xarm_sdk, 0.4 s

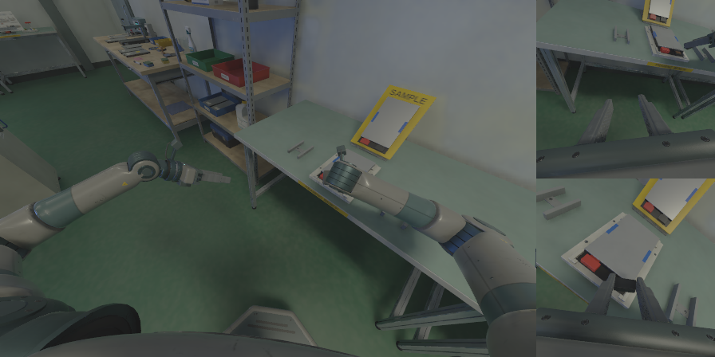R 637 -239 95, 62 -36 -70, -23 -93 27, 42. L 578 241 113, 48 -62 -62, -55 -76 33, 52. Base. Camera 134 11 623, 67 8 -74, 12 -99 0
right.set_servo_cartesian([636.9, -238.7, 95.5, 158.7, -41.1, 0.4])
right.set_gripper_position(279)
left.set_servo_cartesian([578.5, 241.0, 112.9, 151.8, -44.9, -15.4])
left.set_gripper_position(345)
base.move(0.0, 0.0, 0.0)

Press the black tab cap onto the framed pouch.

right.set_servo_cartesian([654.7, -237.6, 71.2, 177.1, -54.2, -35.3])
right.set_gripper_position(213)
left.set_servo_cartesian([558.4, 308.4, 119.5, 147.5, -43.1, -12.0])
